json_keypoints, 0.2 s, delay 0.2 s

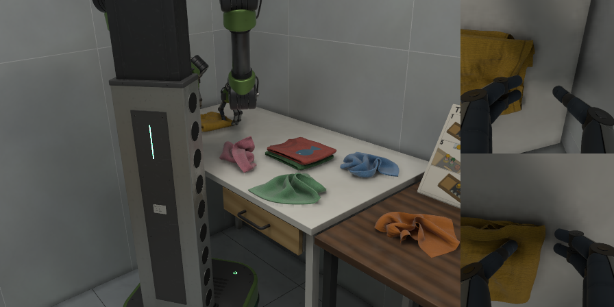R 520 -15 808, -8 2 -100, -44 -90 2, 52, tips 0 -37 145, 12 33 147, -12 31 146. L 600 196 856, 20 11 -97, 63 74 21, 44, tips 0 31 146, 12 -29 147, -12 -30 147. Base. Camera -1365 -681 1479, 87 31 -38, 32 -95 -5
{"right": {"points": [530.1, -16.9, 928.0, 536.2, 17.7, 807.8, 504.8, -46.9, 809.1], "thumb": [0.0, -37.2, 145.1], "index": [11.5, 32.8, 146.6], "middle": [-11.5, 30.7, 146.5]}, "left": {"points": [575.8, 182.4, 972.4, 619.9, 219.4, 862.4, 579.5, 172.0, 848.8], "thumb": [0.0, 31.1, 145.6], "index": [11.5, -29.5, 146.6], "middle": [-11.5, -30.1, 146.7]}, "base": [0.0, 0.0, 0.000]}

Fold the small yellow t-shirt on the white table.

{"right": {"points": [524.4, -22.6, 965.7, 531.4, 12.6, 845.5, 499.8, -53.8, 846.7], "thumb": [0.0, -35.9, 145.2], "index": [11.5, 34.3, 146.6], "middle": [-11.5, 33.9, 146.5]}, "left": {"points": [575.7, 182.4, 972.4, 619.8, 219.4, 862.4, 579.4, 171.9, 848.7], "thumb": [0.0, 31.5, 145.6], "index": [11.5, -29.9, 146.7], "middle": [-11.5, -29.4, 146.6]}, "base": [0.0, -0.1, 0.001]}
